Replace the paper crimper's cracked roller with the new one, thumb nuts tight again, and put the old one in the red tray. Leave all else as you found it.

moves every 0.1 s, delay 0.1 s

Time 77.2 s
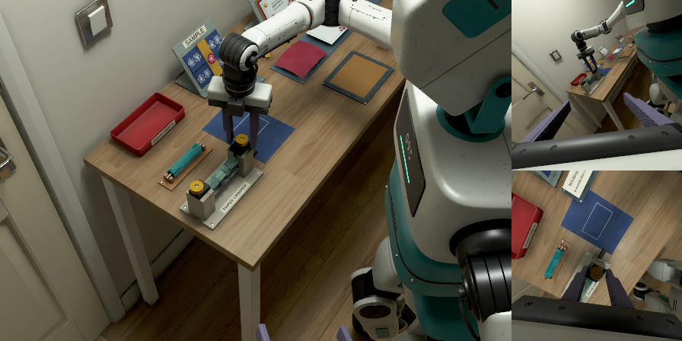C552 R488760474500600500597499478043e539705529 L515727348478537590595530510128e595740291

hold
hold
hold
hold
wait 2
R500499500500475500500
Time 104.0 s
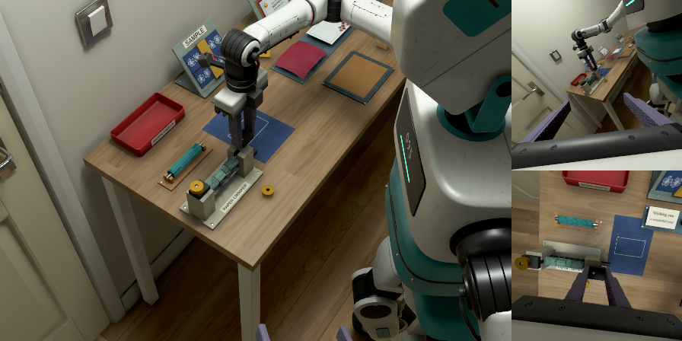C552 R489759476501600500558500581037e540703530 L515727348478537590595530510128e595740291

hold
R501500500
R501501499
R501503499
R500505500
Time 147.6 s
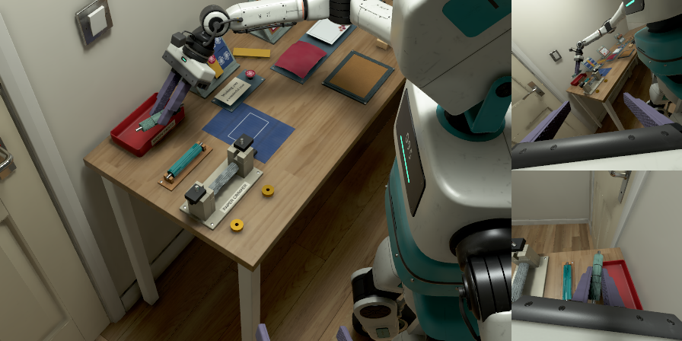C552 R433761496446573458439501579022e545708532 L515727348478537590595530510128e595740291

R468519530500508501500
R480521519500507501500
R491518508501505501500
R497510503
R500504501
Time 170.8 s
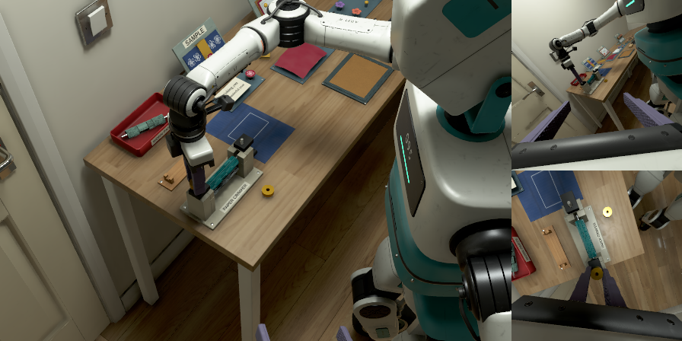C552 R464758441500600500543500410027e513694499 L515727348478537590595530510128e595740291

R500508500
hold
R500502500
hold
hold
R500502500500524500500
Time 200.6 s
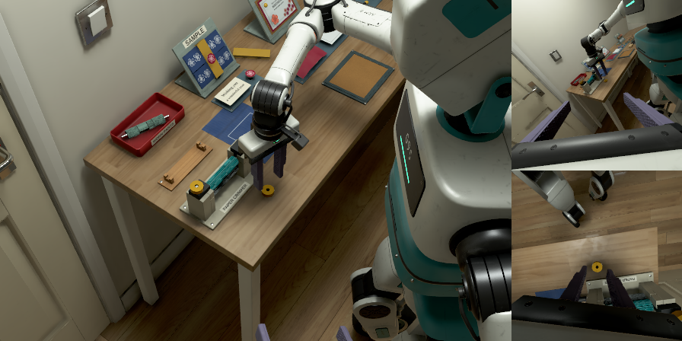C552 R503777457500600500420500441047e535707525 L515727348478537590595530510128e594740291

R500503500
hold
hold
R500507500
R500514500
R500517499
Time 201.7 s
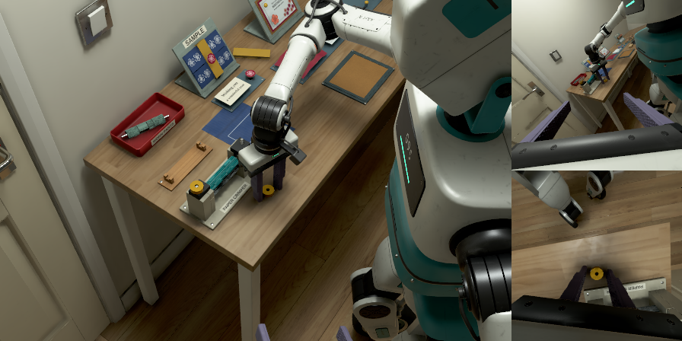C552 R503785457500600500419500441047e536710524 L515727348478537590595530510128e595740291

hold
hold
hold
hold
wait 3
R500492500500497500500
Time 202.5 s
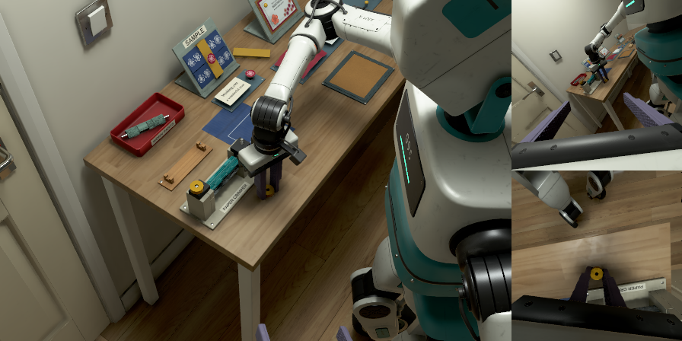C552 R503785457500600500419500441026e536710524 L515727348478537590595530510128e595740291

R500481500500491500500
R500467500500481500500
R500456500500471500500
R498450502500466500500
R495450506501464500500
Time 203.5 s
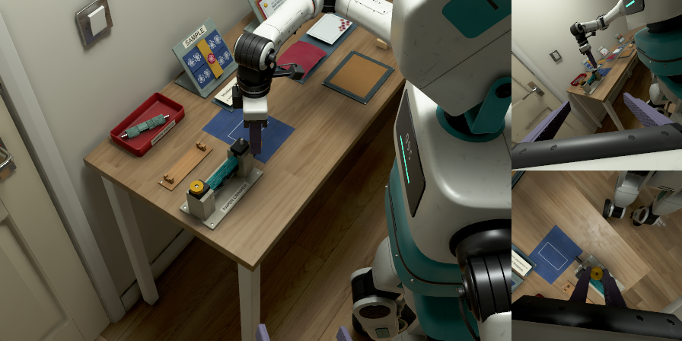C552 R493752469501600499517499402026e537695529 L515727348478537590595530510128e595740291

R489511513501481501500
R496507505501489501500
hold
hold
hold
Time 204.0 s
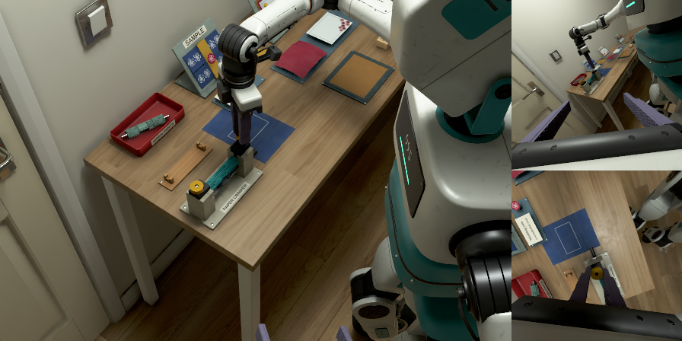C552 R488755475500600500541500409026e538695530 L515727348478537590595530510128e594741291

R500503500
R500506500
R500507500
R500508500
R500508500
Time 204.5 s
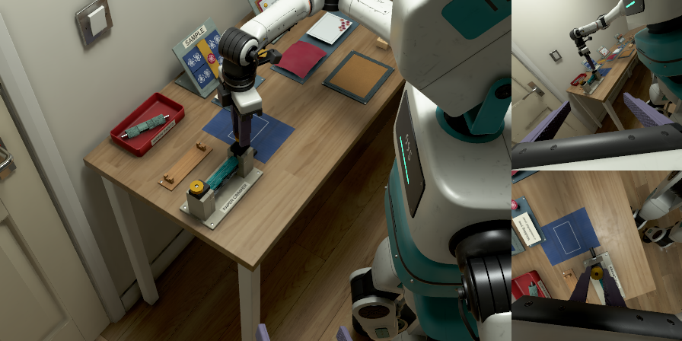C552 R488758475500600500540500409026e538696530 L515727348478537590595530510128e594741291

R500507500
R500504500
hold
hold
R500502500500525500500
R500502500500550500500
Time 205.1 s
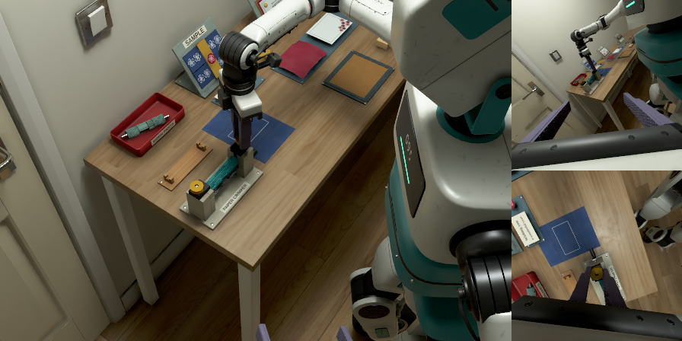C552 R488759475500600500536500407026e538696530 L515727348478537590595530510128e594741291

R500502500500559500500
R500502500500559500500
R500502500500559500500
R500502500500560500500
R500502500500560500500
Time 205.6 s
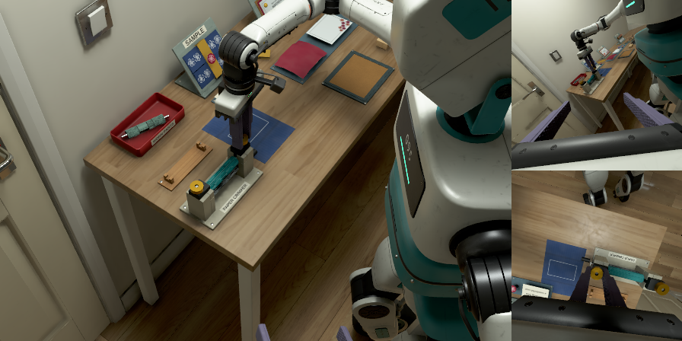C552 R488759475500600500425500434026e538698530 L515727348478537590595530510128e594741291

R500502500501560500500
R500502500501560500500e499498499
R500502500500560500500
R500502500500559500500
R500502500500559500500
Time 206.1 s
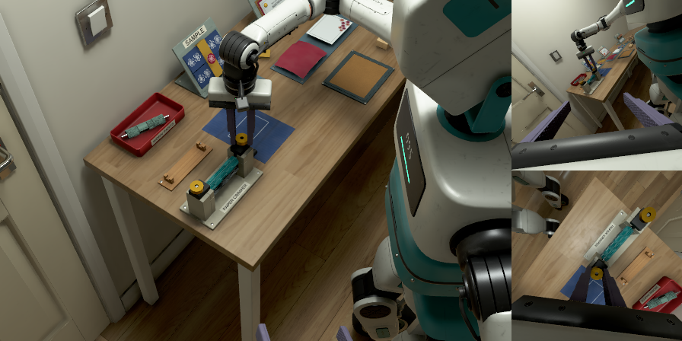C552 R488759475500600500408500539026e539698530 L515727348478537590595530510128e595740291

R500502500500559500500
R500502500500559500500
R500502500500559500500
R500502500500559500500
R500502500500560499500
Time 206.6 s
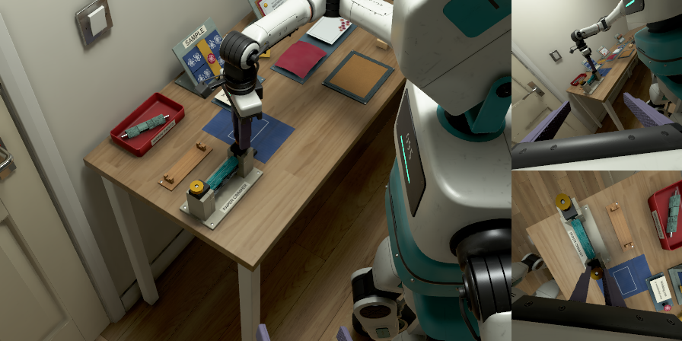C552 R488760475500600500483500599026e539700530 L515727348478537590595530510128e595740291

R500502500500560499500e499500499
R500502500500559500500
R500502500500559500500
R500502500500559499500
R500502500500559500500
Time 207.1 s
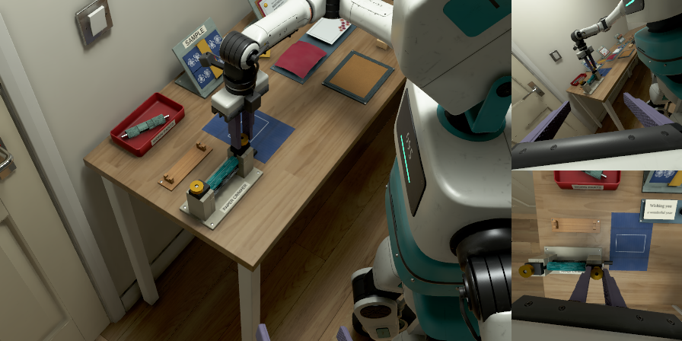C552 R488760475500600500582500557026e539701530 L515727348478537590595530510128e595740291

R500502500500559500500
R500502500500555499500
R500502500500534500500
R500502500500512500500
hold
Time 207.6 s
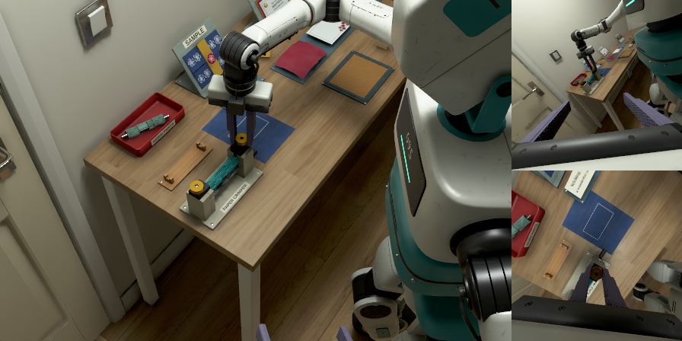C552 R488760475500600500597500475026e539702529 L515727348478537590595530510128e595740291

hold
R500502500500500499512
hold
R500502500500499500500
R500501500500495500500
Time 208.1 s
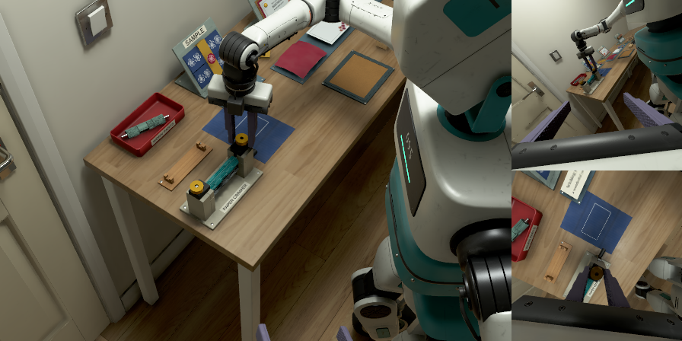C552 R488760475500600500597500476038e539703529 L515727348478537590595530510128e595740291

R500499500500475500500
R500499500500453500500e499493501
R500500499500444500500
R500500500500443500500
R500499500500443500500
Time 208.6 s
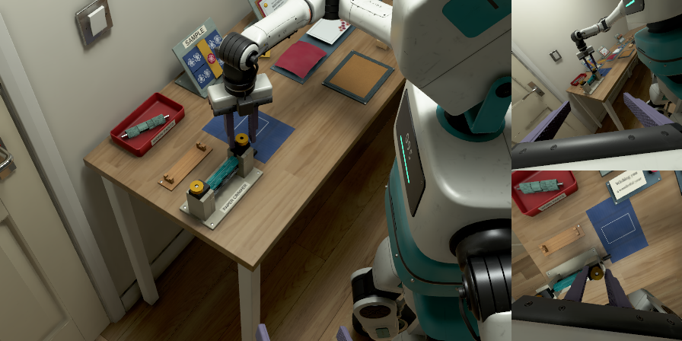C552 R488760475500600500585500552038e538701530 L515727348478537590595530510128e595740291

R500499500500443500500
R500500500500442500500
R500500500500442500500
R500500500500443500500
R500500500499443500500
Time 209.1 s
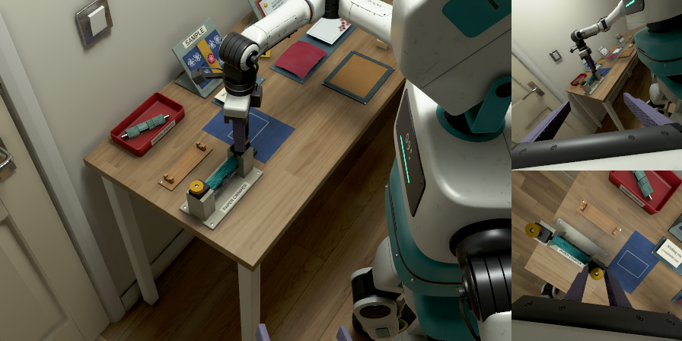C552 R488760475500600500493500600038e538700530 L515727348478537590595530510128e595740291

R500500500499442500500
R500500500500442500500
R500500500500443500500e499495500
R500500500500443500500
R500500500500443500500
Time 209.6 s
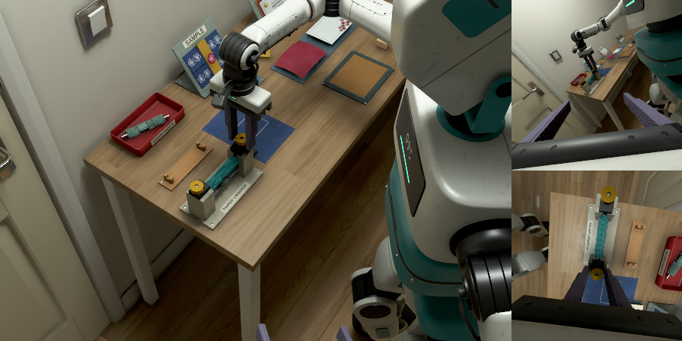C552 R488760475500600500404500529038e539699530 L515727348478537590595530510128e595740291

R500500500500443500500
R500500500500442500500
R500500500500442500500
R500500500500443499500
R500500500500443499500
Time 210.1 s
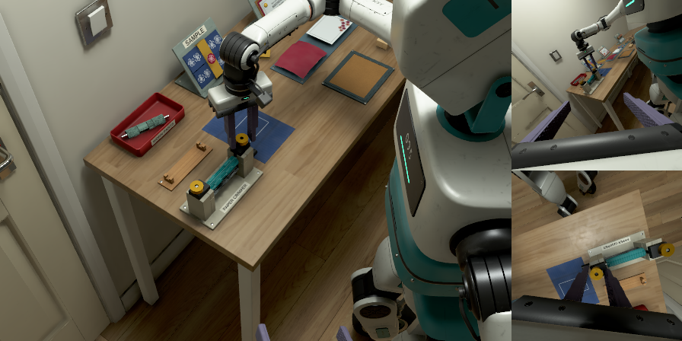C552 R488760475500600500423500436038e538698530 L515727348478537590595530510128e595740291

R500500500500443500500e500494501
R500500500500443500500
R500499500500442500500
R500500500500444500470
R500500500500455500500
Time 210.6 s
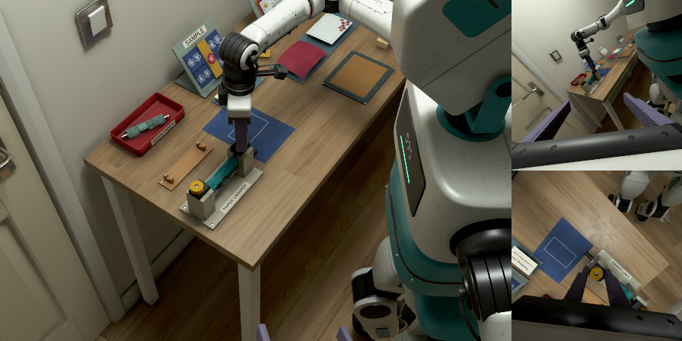C552 R488760475500600500528500404038e538697530 L515727348478537590595530510128e595740291

R500500500500468500500
R500500500500482500500
R500500500500498500500
R500500500500524500500
R500500500500547500500
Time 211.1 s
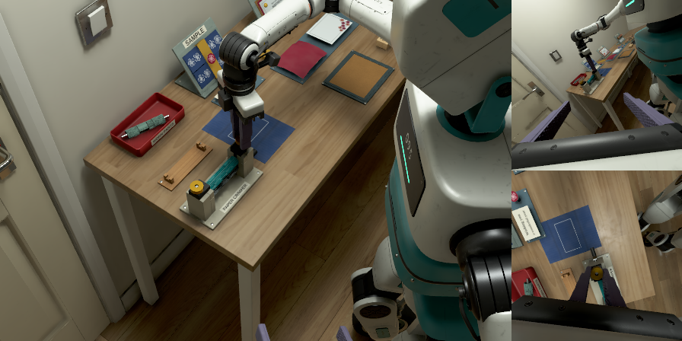C552 R488760475500600500535500406026e538697530 L515727348478537590595530510128e595740291

R500500500500557500500
R500500500500559500500
R500500500500559500500
R500500500500559500500e500499500
R500500500500559500500
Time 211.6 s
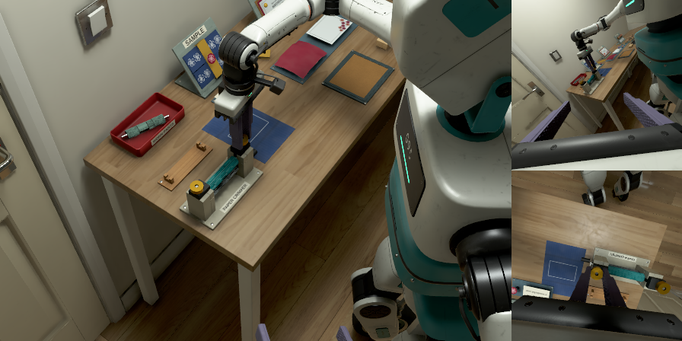C552 R488760475500600500424500435026e538698530 L515727348478537590595530510128e595740291

R500500500500559500500
R500500500501559500500
R500500500501559500500
R500500500500559500500
R500500500500559500500
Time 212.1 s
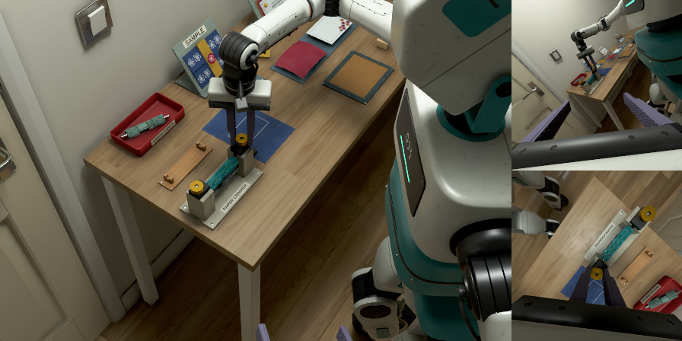C552 R488760475500600500405500530026e539699530 L515727348478537590595530510128e595740291

R500500500501559500500e499498500
R500500500501559500500
R500500500501559500500
R500500500501559500500
R500500500501559500500
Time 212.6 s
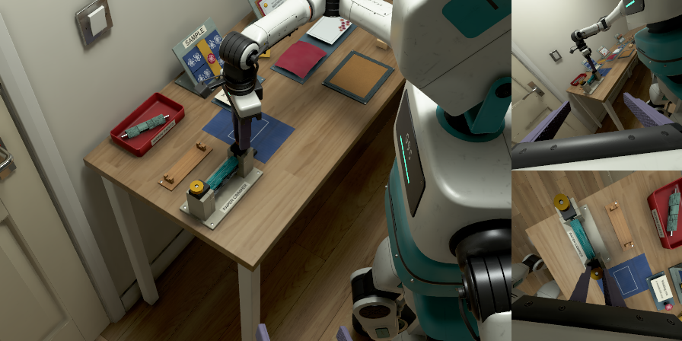C552 R488760475500600500496500600026e539700530 L515727348478537590595530510128e594740291

R500500500501559500500
R500500500501559500500
R500500500501559500500
R500500500501559499500
R500500500500559499500e499500499
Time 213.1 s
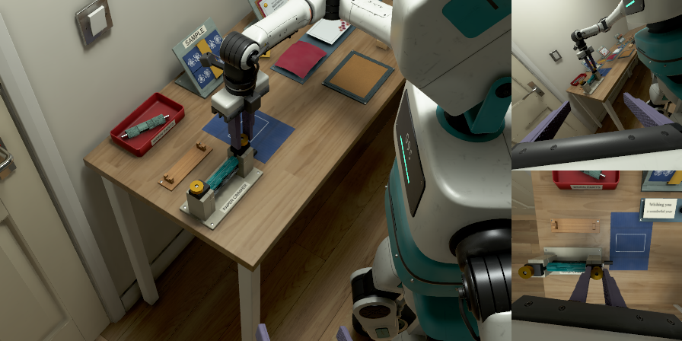C552 R488760475500600500588500547026e539702530 L515727348478537590595530510128e594740291

R500500500500559499500
R500500500500555499500
R500500500500534499500
R500500500500512499500
hold
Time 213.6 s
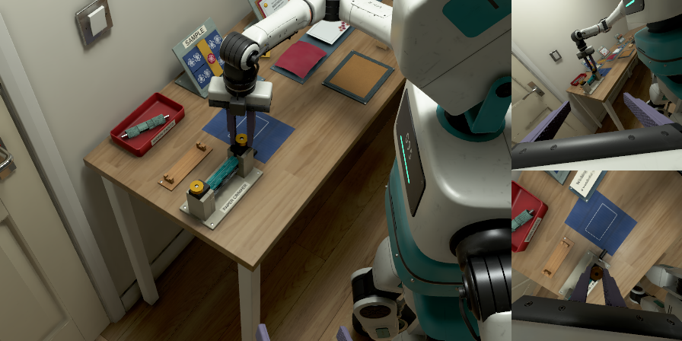C552 R488760475500600500599500484026e539702530 L515727348478537590595530510128e595740291

hold
R500500500500500499512
hold
R500500500500499499500
R500500500500495499500
R500500500500477499500
R500500500500457500500
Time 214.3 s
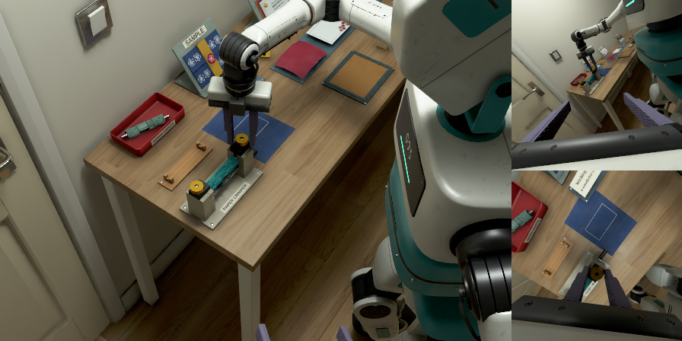C552 R488760475500600500600500492038e539702529 L515727348478537590595530510128e595740291

R500500500500448500500
R500500500500447500500
R500500500500447500500
R500500500500446500500e500495501
R500500500500446500500
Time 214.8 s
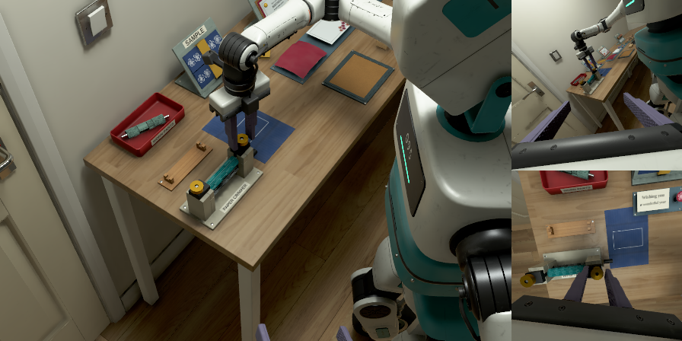C552 R488760475500600500554500584038e538701529 L515727348478537590595530510128e595740291

R500500500499446500500
R500500500499447500500
R500500500500447500500
R500500500500446500500
R500500500500446500500
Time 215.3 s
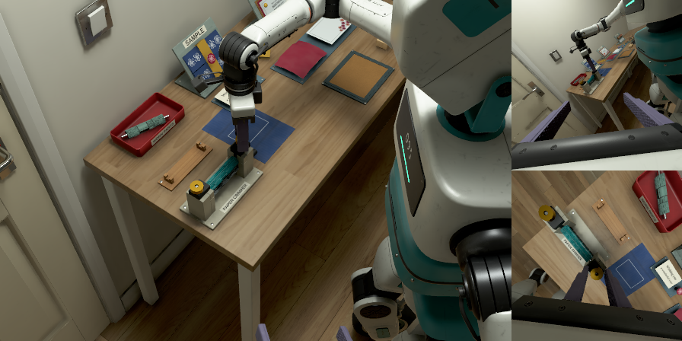C552 R488760475500600500456500590038e538700530 L515727348478537590595530510128e595740291

R500500500500447500500
R500500500500447500500
R500500500500446500500e500495501
R500500500500446500500
R500500500500447499500
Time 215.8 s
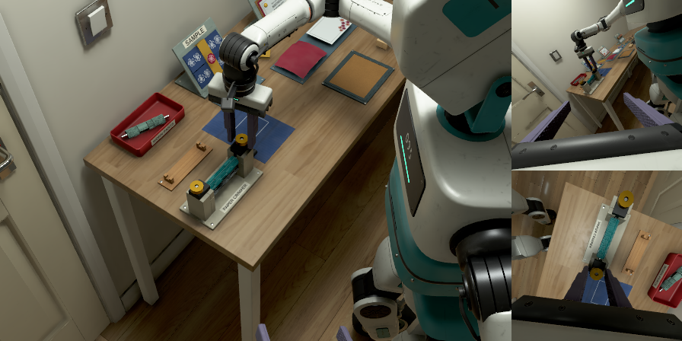C552 R488760475500600500400500509038e538698530 L515727348478537590595530510128e595740291

R500500500500447499500
R500500500499446500500
R501500500499446500500
R501500500500447500500
R500500500500449500470
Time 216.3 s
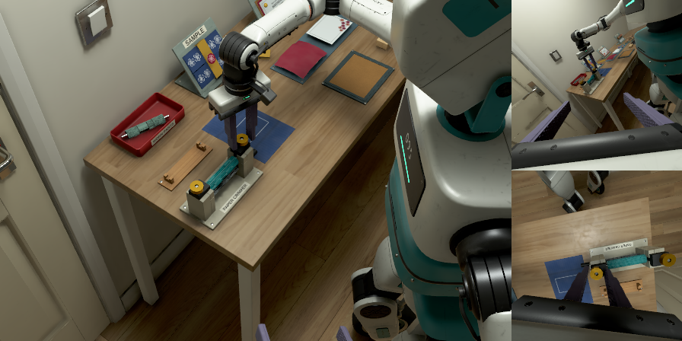C552 R488760475500600500440500420038e539698530 L515727348478537590595530510128e595740291

R499500500500457500500
R500500500500468500500
R500500500500482500500
R500500500500498500500
R500500500500524500500e500498500
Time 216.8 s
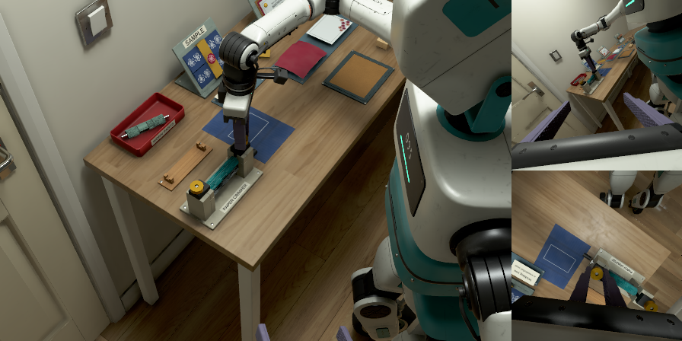C552 R488760475500600500484500401027e539698530 L515727348478537590595530510128e595740291

R500500500500547500500
R500500500501556500500
R500500500501558500500
R500500500500558500500
R500500500500558500500
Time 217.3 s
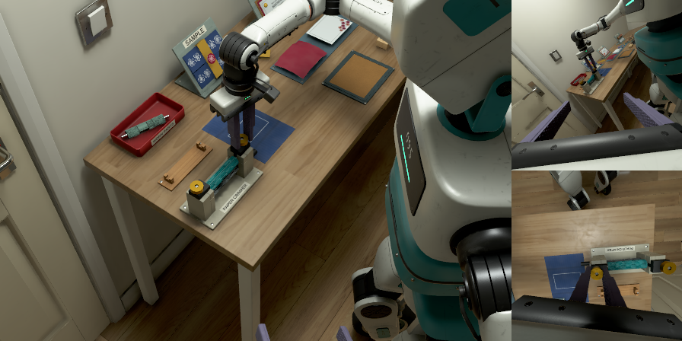C552 R488760475500600500408500461027e539699530 L515727348478537590595530510128e595740291

R500500500500558500500e500500500
R500500500500558500500
R500500500500558500500
R500500500501558500500
R500500500501558500500
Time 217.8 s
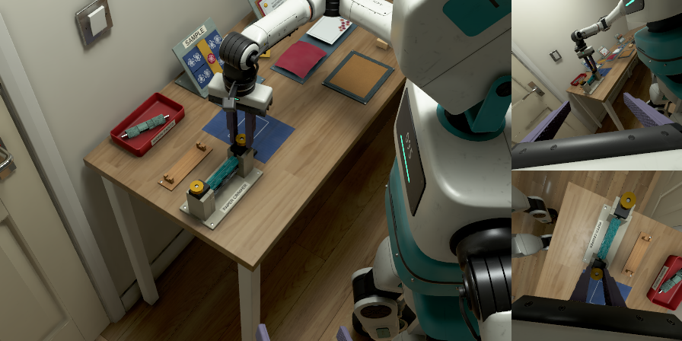C552 R488760475500600500424500565027e539699530 L515727348478537590595530510128e595740291

R500500500500558500500e500500500
R500500500500558500500
R500500500500558500500
R500500500500558500500
R500500500501558500500
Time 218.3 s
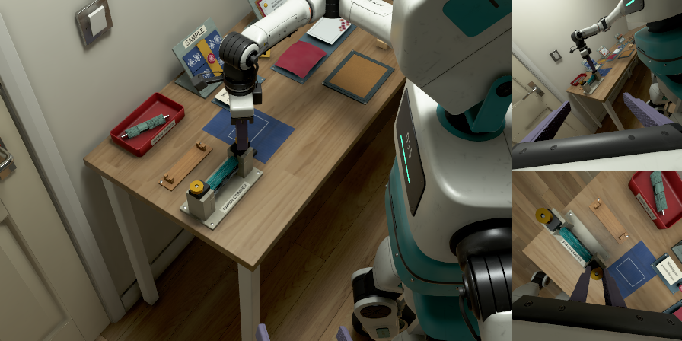C552 R488760475500600500524500597027e539701530 L515727348478537590595530510128e595740291

R500500500501558500500e499499500
R500500500500558500500
R500500500500559500500
R500500500500559499500
R500500499500558499500
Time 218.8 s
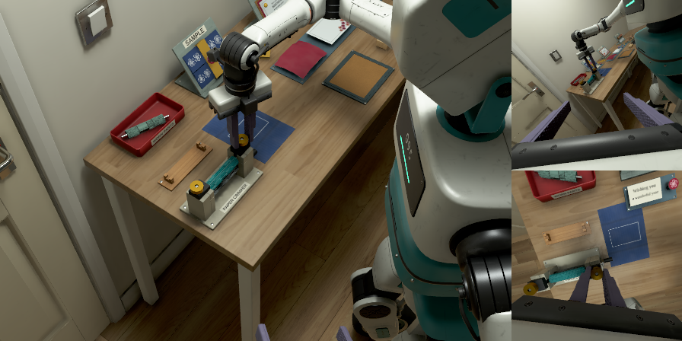C552 R488760475500600500595500533027e539701530 L515727348478537590595530510128e595740291

R500500499500554500500
R500500499500533500500
R500500499500512499500
hold
hold
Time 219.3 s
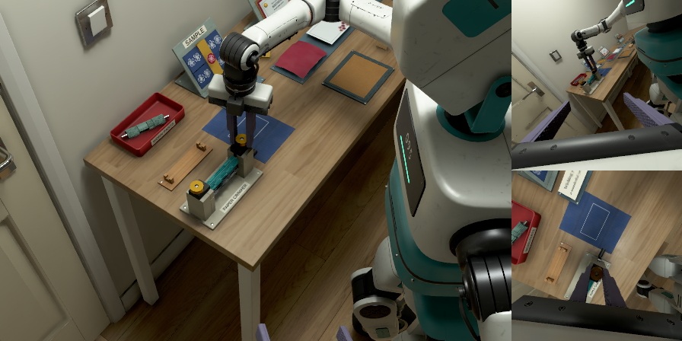C552 R488760475500600500595500470027e539702529 L515727348478537590595530510128e595740291

R500500499500499500512
hold
hold
R500500499500495500500
R500500500500476500500
R500500501500456500500
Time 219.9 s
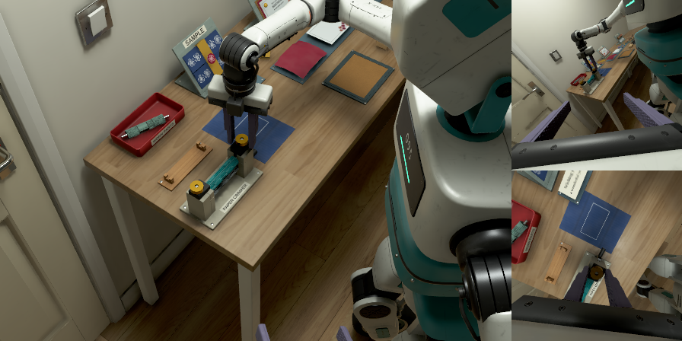C552 R488760474500600500598500478039e539702529 L515727348478537590595530510128e595740291

R500500501500448500500
R500500500500446500500
R500500500500446500500e499495500
R500500500500446500500
R500500500500446500500
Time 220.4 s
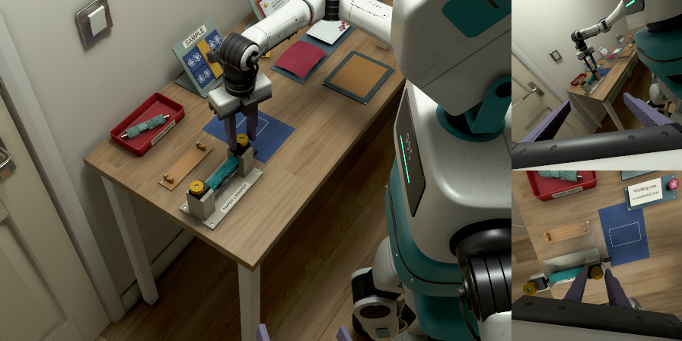C552 R488760474500600500572500570039e539701530 L515727348478537590595530510128e595740291

R500500500500446500500
R500500500500447500500
R500500500500447500500
R500500500500446500500
R500500500500446500500
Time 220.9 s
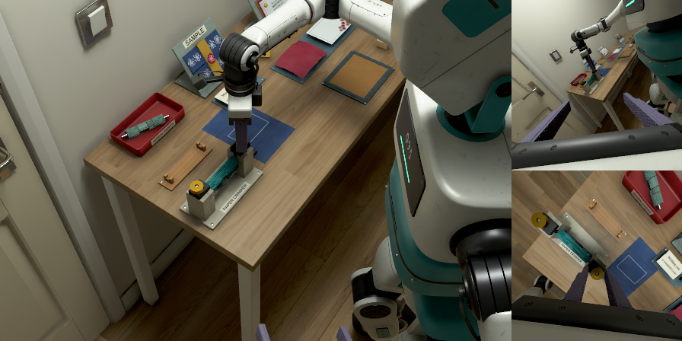C552 R488760474500600500468500595039e538700530 L515727348478537590595530510128e595740291

R500500500500446500500
R500500500500446499500e500496501
R500500500500446499500
R500500500499447500500
R500500500499447500500
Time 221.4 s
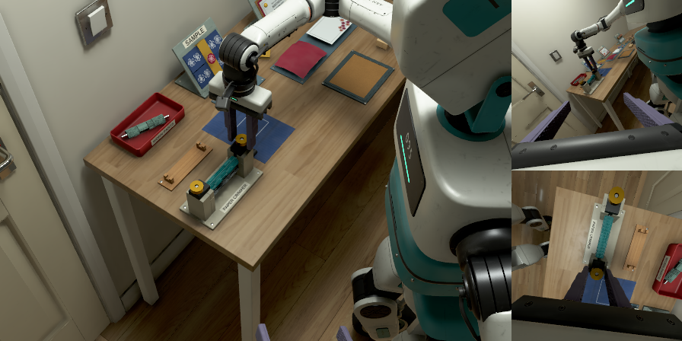C552 R488760474500600500405500532039e539699530 L515727348478537590595530510128e595740291

R500500500500446500500
R500500500500446500500
R500500500500446500500
R500500500500446500500e499495500
R500500500500448500470
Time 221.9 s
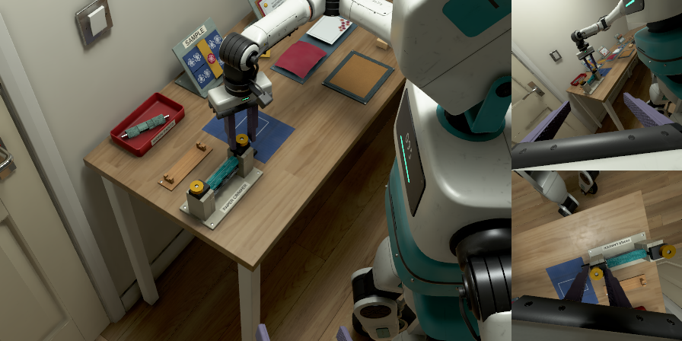C552 R488760474500600500431500428039e538698530 L515727348478537590595530510128e595740291

R500500501500457500500
R500500501500469500500
R500500500500483500500
R500500500500498500500
R500500500500521500500
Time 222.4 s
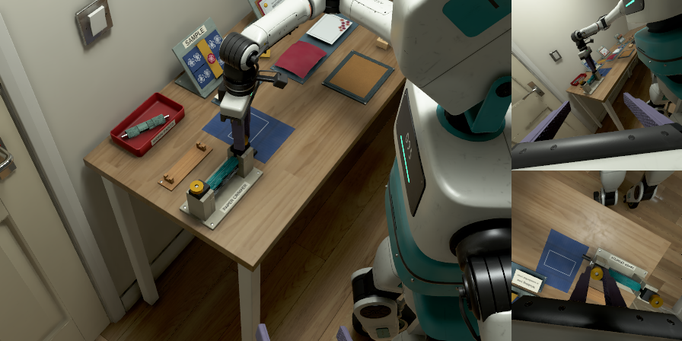C552 R488760475500600500471500404027e539697530 L515727348478537590595530510128e595740291

R500500500500542500500
R500500500500551500500
R500500500500552500500
R500500500500553500500
R500500500500553500500e499500499
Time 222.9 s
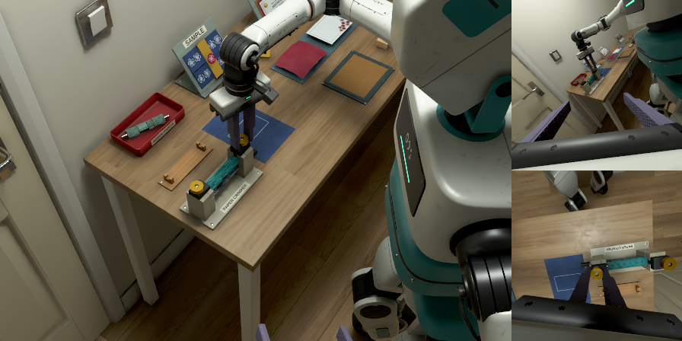C552 R488760475500600500407500464026e539699530 L515727348478537590595530510128e595740291

R500500500500553500500
R500500500500553500500
R500500500500552500500
R500500500500552499500
R500500500500553499500
